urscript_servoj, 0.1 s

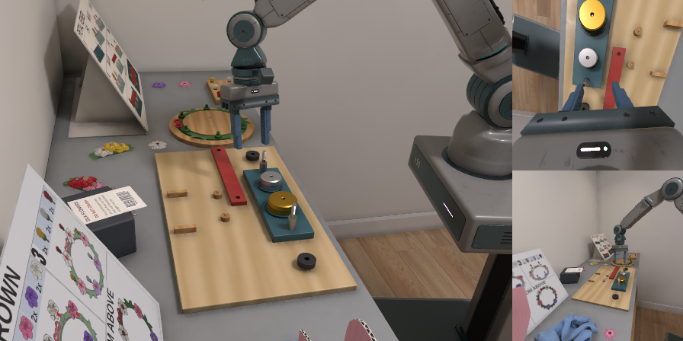R joints 0 34 -3 96 16 57 53, 576 27 109, -9 20 -97, 91 42 0, 53. Torso joints 478. Camera 639 969 586, -7 -86 -50, -100 4 7
servoj([-0.0065, 0.5950, -0.0567, 1.6723, 0.2760, 0.9973, 0.9327])
rq_move(132)
set_torso([0.478])

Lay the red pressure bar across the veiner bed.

servoj([0.0150, 0.6330, -0.0069, 1.5997, 0.1521, 1.0588, 0.6591])
